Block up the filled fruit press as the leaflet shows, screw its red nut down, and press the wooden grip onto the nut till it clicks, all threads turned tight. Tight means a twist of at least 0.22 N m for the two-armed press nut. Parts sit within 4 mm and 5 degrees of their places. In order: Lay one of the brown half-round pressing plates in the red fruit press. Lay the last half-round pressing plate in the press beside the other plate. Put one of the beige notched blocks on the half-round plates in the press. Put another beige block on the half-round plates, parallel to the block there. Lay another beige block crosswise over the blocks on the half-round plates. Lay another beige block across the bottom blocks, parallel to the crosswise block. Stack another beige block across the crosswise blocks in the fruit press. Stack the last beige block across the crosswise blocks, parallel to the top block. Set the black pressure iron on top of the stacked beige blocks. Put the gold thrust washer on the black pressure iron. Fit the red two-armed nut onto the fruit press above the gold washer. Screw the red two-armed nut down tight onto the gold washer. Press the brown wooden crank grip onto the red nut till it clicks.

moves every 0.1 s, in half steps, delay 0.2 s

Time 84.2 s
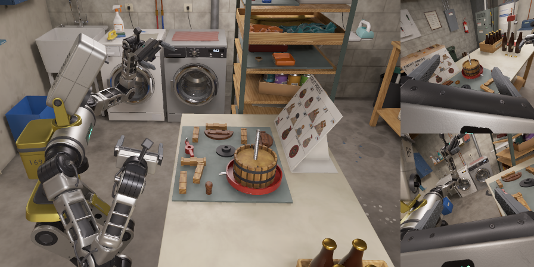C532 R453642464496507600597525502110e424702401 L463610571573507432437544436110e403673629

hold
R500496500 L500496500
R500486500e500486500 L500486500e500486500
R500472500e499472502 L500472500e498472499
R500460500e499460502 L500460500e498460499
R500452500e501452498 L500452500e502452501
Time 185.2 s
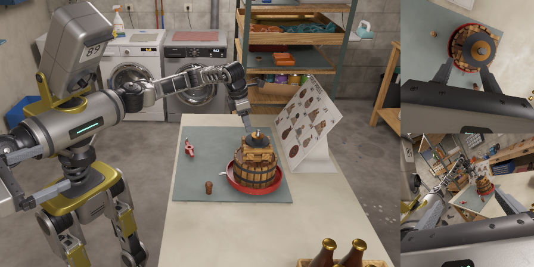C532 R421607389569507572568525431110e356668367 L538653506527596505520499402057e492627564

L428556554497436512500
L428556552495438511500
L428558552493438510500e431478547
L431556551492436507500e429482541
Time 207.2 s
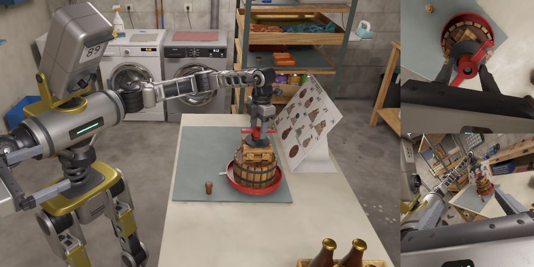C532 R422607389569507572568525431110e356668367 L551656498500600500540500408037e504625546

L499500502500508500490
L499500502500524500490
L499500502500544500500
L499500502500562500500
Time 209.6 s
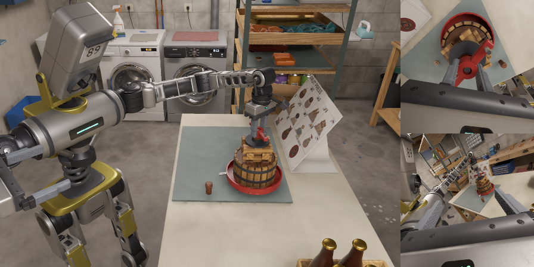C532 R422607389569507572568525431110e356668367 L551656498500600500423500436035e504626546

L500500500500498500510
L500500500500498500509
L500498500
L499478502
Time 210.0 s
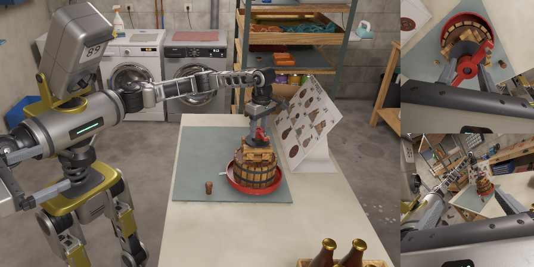C532 R422607389569507572568525431110e356668367 L551656498500600500424500435044e504626546

L495454506
L486438515498498499500e494476508
L476434526498494499500e484460524
L460456523497490496500e478466536
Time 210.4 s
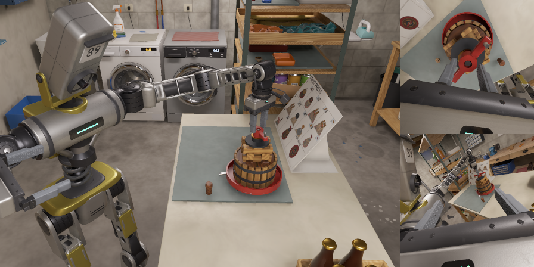C532 R422607389569507572568525431110e356668367 L550650499500600500424500435044e504625546

L440504505495484496500e470494550
L430544484495482496500e470516550
L432566470495482497500
L440576463496484498500
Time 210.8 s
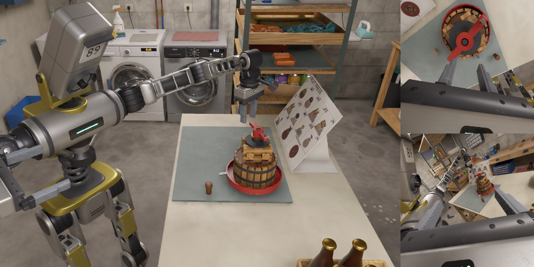C532 R421607389569507572568525431110e356668367 L540645501504600497431501428044e499619554

L444580460497486496500
L444580460495486496500
L444578460495486497500
L446578461496488498500
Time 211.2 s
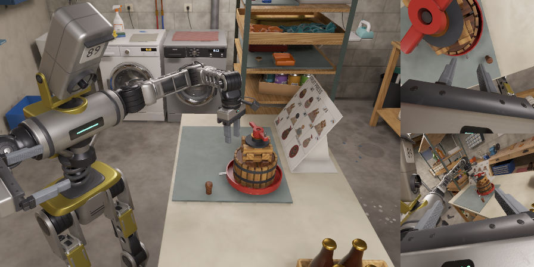C532 R422607389569507572568525431110e356668366 L527662493508600495440501420044e495624560

L446578461497488496500
L447574462497486496500
L451568463495488496500
L457560469497490496500
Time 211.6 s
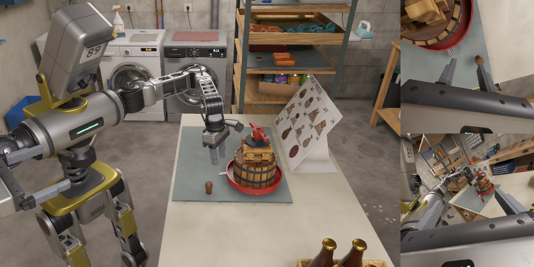C532 R422607389569507572568525431110e356668366 L514679485511599494448500414044e496626560

L467546477499492497500
L478530485498494499500
L490514493498498499500
hold
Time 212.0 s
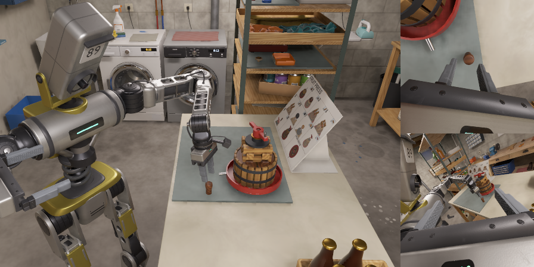C532 R422607389569507572568525431110e356668366 L506691478514599493455500411044e499629554

hold
L504516502
L506530501
L507536499
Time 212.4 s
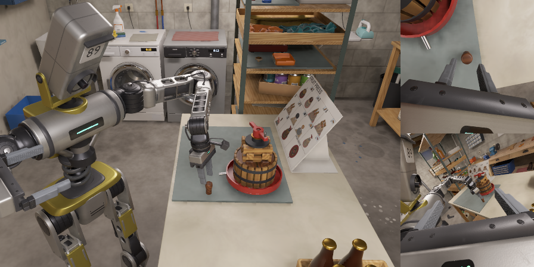C532 R421607389569507572568525431110e356668366 L505692478514599493455500411044e500630554

L507534499
L505528498
L503520499
L501510498
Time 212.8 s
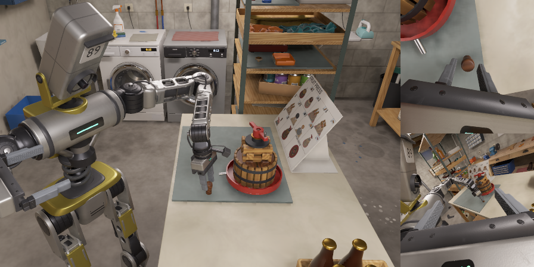C532 R422607389569507572568525431110e356668366 L507700478514599493455500411044e500632552

hold
L500500500
hold
L500500500500500500460
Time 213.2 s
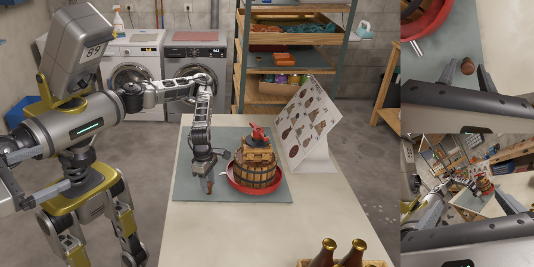C532 R422607389569507572568525431110e356668366 L507702478514599493455500411044e501632552

L500500500500500500460
L500500500500500500468
hold
L500496500
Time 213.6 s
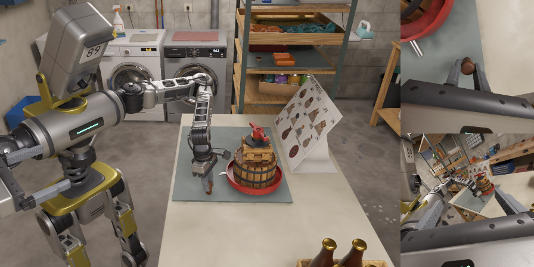C532 R421607389569507572568525431110e356668366 L507702478514599493455500411026e501632552

L502476501
L508452502e497482505
L522432506500496500500e495476511
L535420510502492501500e495478511
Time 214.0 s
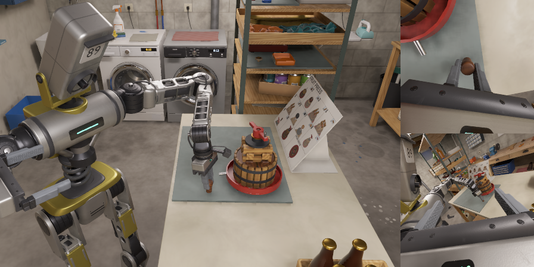C532 R422607389569507572568525431110e356668366 L507698478514599493455500411026e500632553

L547416514502490501500e494482508
L553416514500490500500e496484505
L555418515500490500500e497480501
L556418513501490498500e503480493
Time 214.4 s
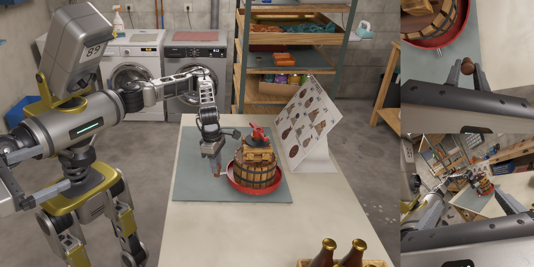C532 R422607389569507572568525431110e356668367 L516681480514599494460500408026e499627555

L557418514501490498500
L557420516502490501500
L557420516502490501500
L557420516501490498500
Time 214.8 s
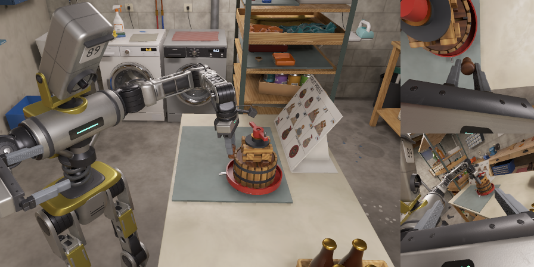C532 R421607389569507572568525431110e356668366 L528662483515599495467500405026e499623554

L551424513501490498500
L546434511501490498500
L538448509
L527464508501496498500
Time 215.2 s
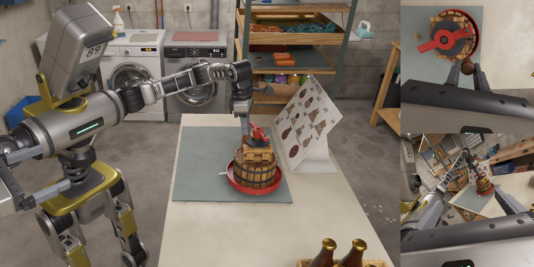C532 R421607389569507572568525431110e356668366 L540645487515599497475500403026e502619549

L513480504
L504494500
hold
L500500500
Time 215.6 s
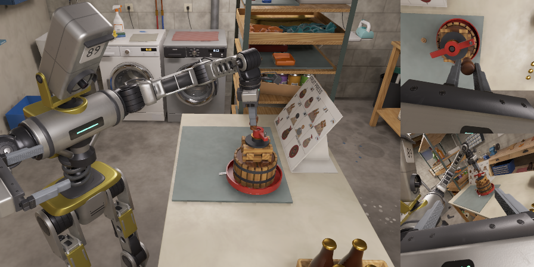C532 R422607389569507572568525431110e356668366 L545638488516599497477501403026e503616545

hold
hold
L515500496
L529502494
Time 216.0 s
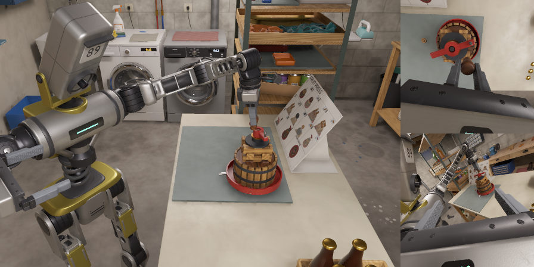C532 R422607389569507572568525431110e356668366 L545638488516599497477501403026e504616545

L535504492
L535502492
L529502494
L522502495498500499500
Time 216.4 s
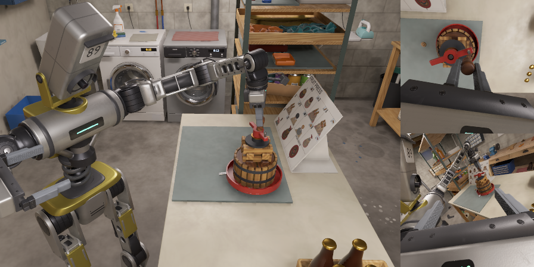C532 R422607389569507572568525431110e356668366 L551638487515599497477501403026e505615542

L512502497
L504504500
L500508500
L500510500
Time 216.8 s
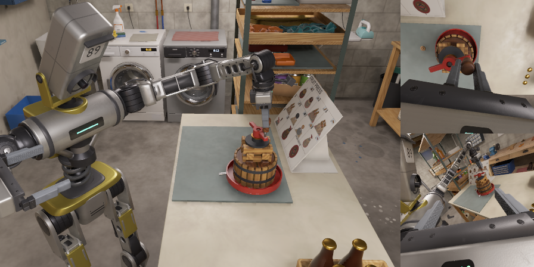C532 R422607389569507572568525431110e356668366 L555639486516599497477500403026e506615539

L500510500
L500512500
hold
hold
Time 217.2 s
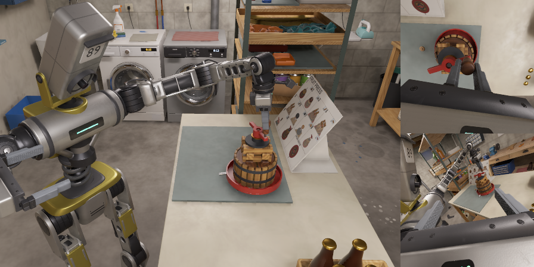C532 R422607389569507572568525431110e356668366 L555642486516599497477500403026e506616540

hold
L500508500
L500516500
L500518500
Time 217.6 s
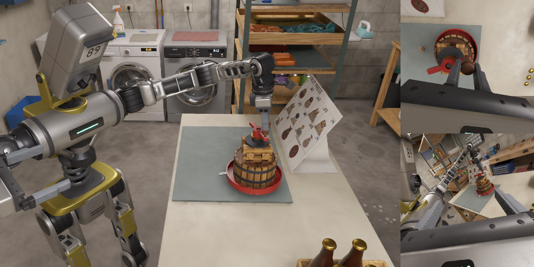C532 R421607389569507572568525431110e356668366 L555642486516599497477500403026e506616540

L500516500
L500514500
L500520500
L500526500
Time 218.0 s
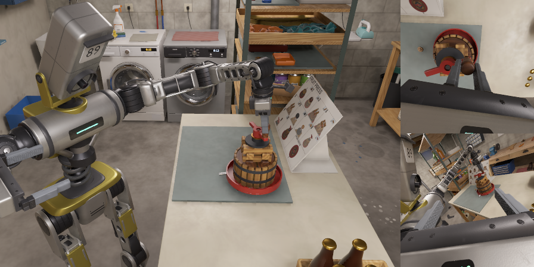C532 R421607389569507572568525431110e356668366 L555645486517599496477500403026e506617541

L500530500
hold
L500528500502500505500
L500518500
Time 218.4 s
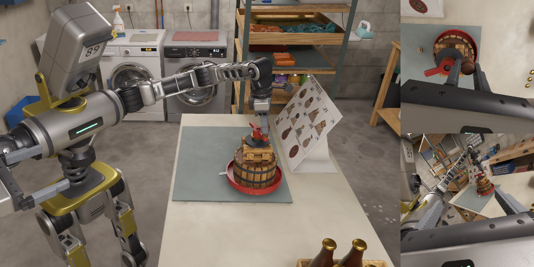C532 R421607389569507572568525431110e356668367 L555645486518598496477500403026e505618541

L500508500
L500500500
L500494500
hold
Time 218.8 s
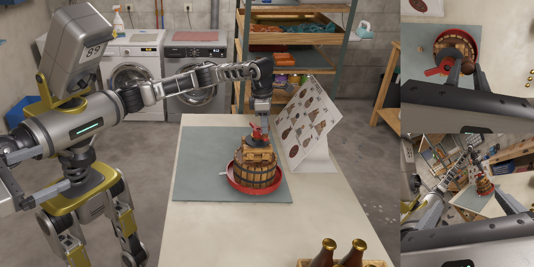C532 R421607389569507572568525431110e356668366 L555645486516599497477500403026e506617541

L500492500
hold
hold
L500500500
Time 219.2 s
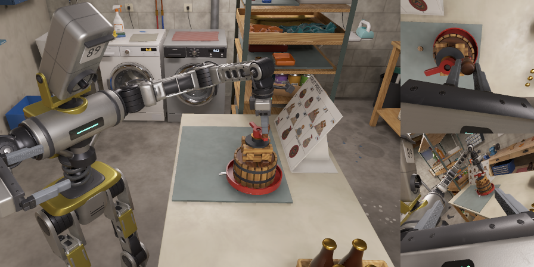C532 R422607389569507572568525431110e356668366 L555645486515599497477500403026e506617540

hold
hold
hold
L500500500500500500534
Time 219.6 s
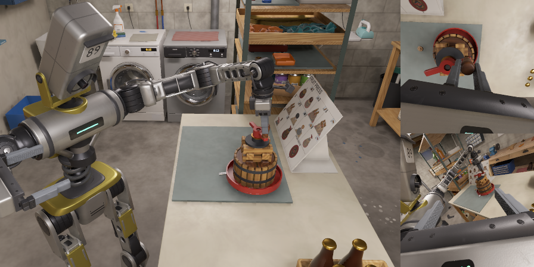C532 R422607389569507572568525431110e356668366 L555645486515599497477500403026e506617540

hold
hold
hold
L496492500
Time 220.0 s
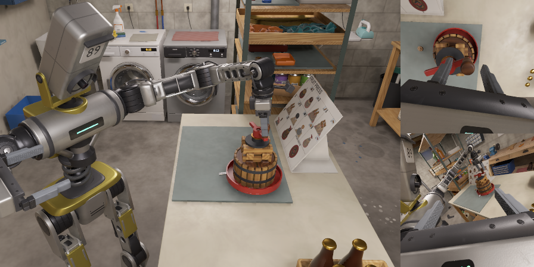C532 R422607389569507572568525431110e356668366 L555645486515599497478500403060e506617540

L487472505
L472452507499500497500
L455440510498500495500
L445438513499500493500
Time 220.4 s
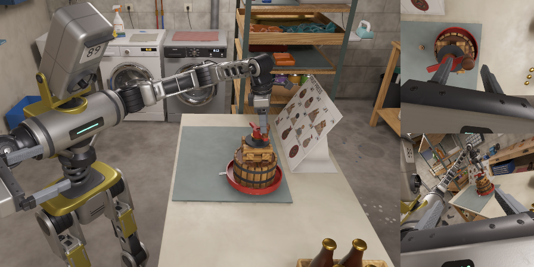C532 R422607389569507572568525431110e356668366 L553641486516599497477500403060e506617541

L444446515498500490500e484486528
L449456513498498490500e483482527
L460466510499498493500e487484518
L473476505500500496500e493492510
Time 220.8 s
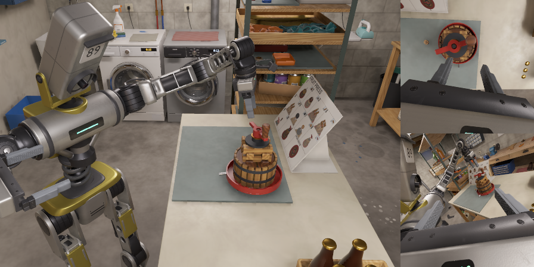C532 R421607389569507572568525431110e356668366 L540627489524597495478500402060e502613547

L488490503e498498504
Le500500500
hold
hold
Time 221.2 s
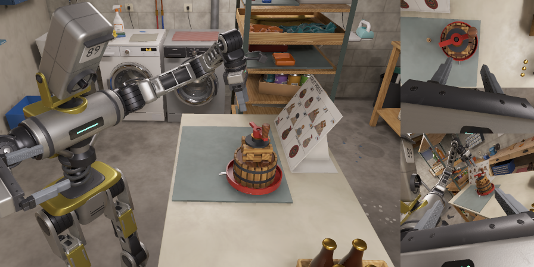C532 R421607389569507572568525431110e356668366 L536624490526596495478501402060e501612548

L503512508498492499460
L504528520498482499460
L505542531499474497460
L507548537500468496473
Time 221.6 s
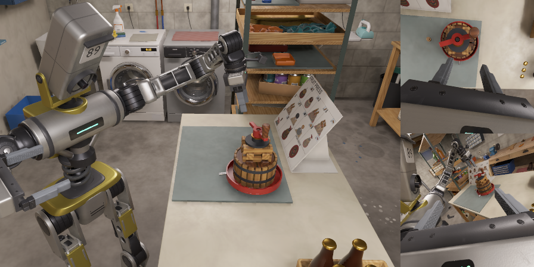C532 R421607389569507572568525431110e356668366 L537627492526596496484500401027e500613551

L508550539499464497500
L508552539501464498500
L508554539502464496500
L509556537500468496500
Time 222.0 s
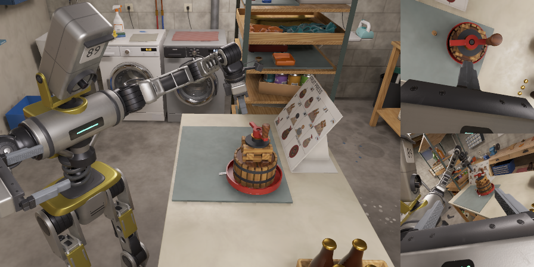C532 R421607389569507572568525431110e356668366 L539638501529596503511500401000e497619557

L509560528499476497500
L510560520500484500500
L515542511
L516522508
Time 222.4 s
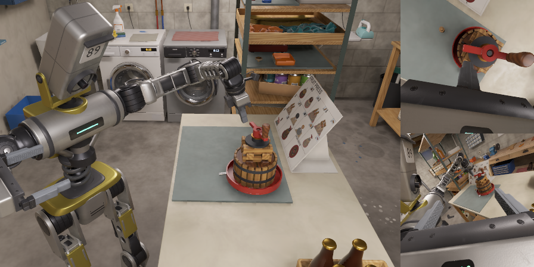C532 R421607389569507572568525431110e356668366 L540649507530595509529500404000e494622562

L511508505
L504502502
hold
hold
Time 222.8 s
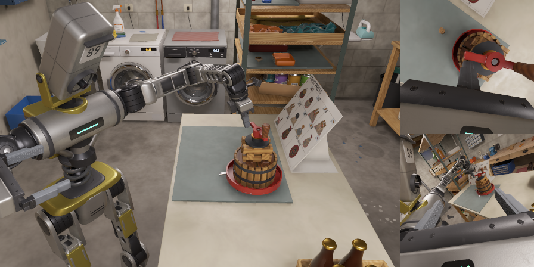C532 R422607389569507572568525431110e356668366 L543654508529595509530500405000e493624563

hold
L500500500
hold
L503500499
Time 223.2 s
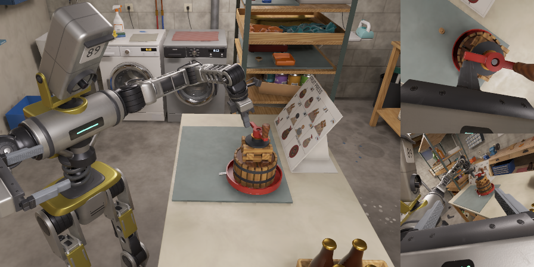C532 R422607389569507572568525431110e356668366 L543654508529595509530500405000e493624563

L504500500
hold
L502500501500502500500
L504500502500506500500
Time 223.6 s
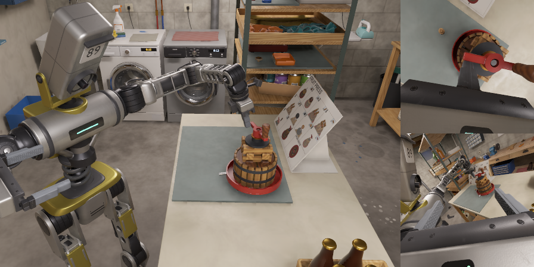C532 R421607389569507572568525431110e356668366 L543654508529595509530500405000e493624563

L505500504500506500500
L505500504501506498500
L507502503501506498500
L508502502501506498500
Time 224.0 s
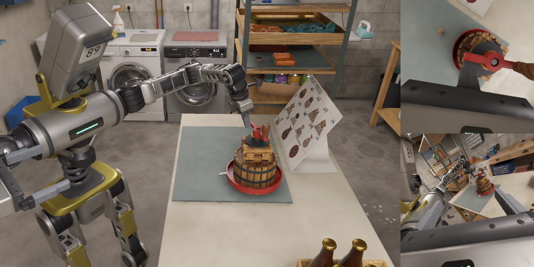C532 R421607389569507572568525431110e356668366 L543654508529595508527500404000e493624563

L509500504498506499500
L509500504498506499500
L509500504501506498500
L502502501500500500500
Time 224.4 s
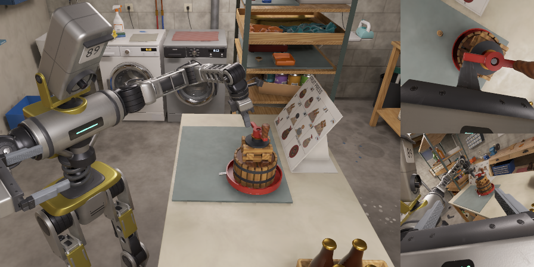C532 R421607389569507572568525431110e356668366 L544654509529595506521500402000e492624564

L503502499
L503502499501498498500
hold
hold
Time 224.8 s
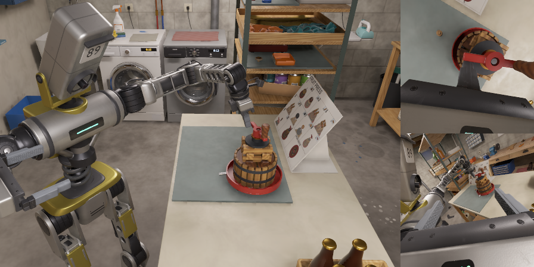C532 R422607389569507572568525431110e356668366 L544654508529596506521500402000e492624564

hold
L492484498501502498530
L478466496
L464448492501502498500
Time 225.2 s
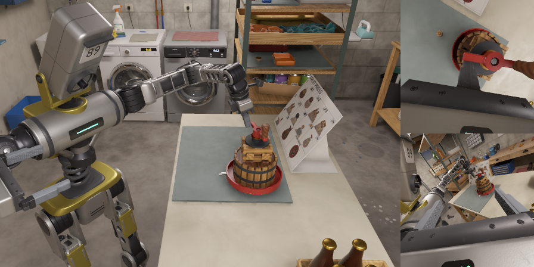C532 R421607389569507572568525431110e356668366 L544654509529595506521500402000e492624564

L456440490500504500500
L464448492500506500500
L474462494501506498500
L478470494501506498500
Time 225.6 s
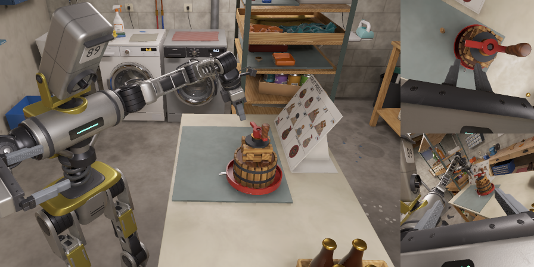C532 R421607389569507572568525431110e356668366 L536642507531595506518500402030e493623563

L477470493500508500500e499484497
L475468492500508500500e493470501
L474464494501510498500e491470505
L472460493501512498500e488466506
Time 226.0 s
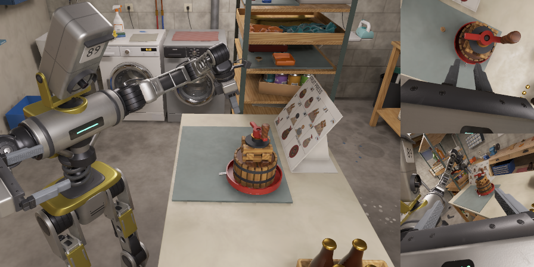C532 R422607389569507572568525431110e356668367 L531635505532595504513500401030e493620562

L474464494501510498500e489468504
L476468495499508497500e493478501
L484480497500506500500e495486502
L495492497500504500500
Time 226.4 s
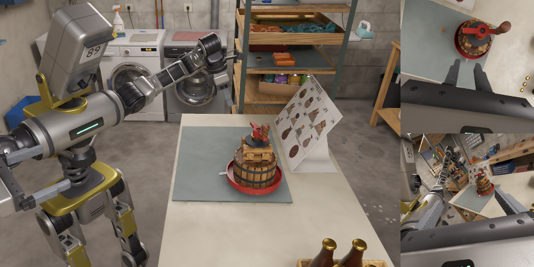C532 R421607389569507572568525431110e356668366 L525627504534594502505500400030e491613563

hold
L502500501
hold
hold
